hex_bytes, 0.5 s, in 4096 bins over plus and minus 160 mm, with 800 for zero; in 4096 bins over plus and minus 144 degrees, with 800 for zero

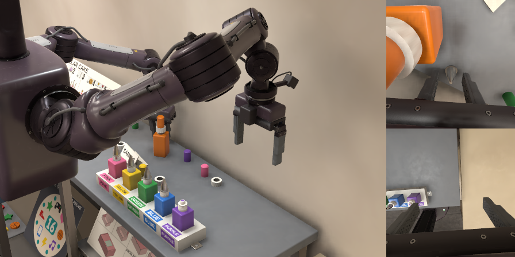R 142 612 1082, 0 100 0, 63 0 -78, 110. L -113 891 1678, 8 98 18, -92 0 40, 40. Base. Camera 920, 0 46 89, 100 0 0

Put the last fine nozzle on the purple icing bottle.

8008008008008008000008198018797FD800800E21800800800
